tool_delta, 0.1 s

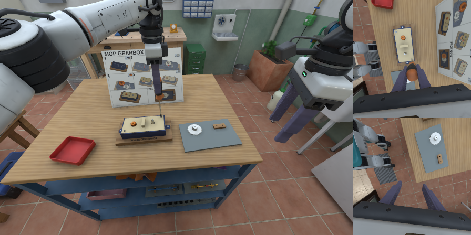R 282 279 248, 0 100 0, 31 0 95, 71. L -75 288 462, 0 100 0, -14 0 99, 29. Camera 1369, 0 70 71, 100 0 0

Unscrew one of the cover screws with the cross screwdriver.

R500501500 L501501502500499441471
